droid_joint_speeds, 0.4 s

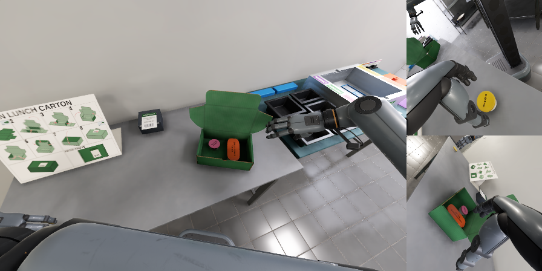R joints 14 67 -9 111 111 -70 -78, 517 -249 991, 30 22 -93, -13 97 19, 96, tips 17 -13 122, 29 105 124, 6 107 124, -18 107 121. L joints -56 43 48 105 101 -102 -112, 85 559 879, -1 0 -100, -19 98 0, 78, tips 16 1 123, 28 -94 125, 6 -94 125, -17 -94 121. Torso joints 697. Base. Head 8 52. Camera 124 11 1444, 61 9 -79, 14 -99 0

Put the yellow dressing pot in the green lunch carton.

[0.00, 0.00, 0.00, 0.00, 0.00, 0.00, 0.00, 0.00, 0.000, 0.000, 0.000, 0.000, 0.000, 0.000, 0.000, 0.000, 0.000, 0.000, 0.000, 0.000, 0.09, -0.02, -0.15, -0.13, -0.11, 0.08, -0.10, 0.40, 0.000, -0.033, 0.000, -0.004, 0.031, 0.000, 0.000, 0.033, 0.000, 0.003, 0.030, -0.001, 0.000, 0.000, 0.000, 0.000, 0.00, 0.00]
